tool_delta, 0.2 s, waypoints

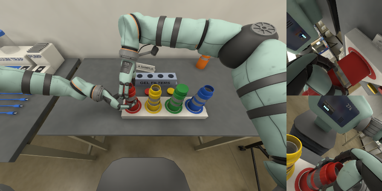R -53 295 238, 0 100 0, -34 0 -94, 59, tips 13 4 104, 18 74 105, 4 75 105. L -53 347 234, 83 29 47, -49 0 87, 41, tips 13 -9 105, 17 -63 105, 3 -62 105. Base. Head 0 43. Camera 441, 0 81 59, 100 0 0

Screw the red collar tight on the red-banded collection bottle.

R499501499500500445499t500500500i500501500m500500500 L500500499500500500485t502466492i500520495m500513496 B500500500
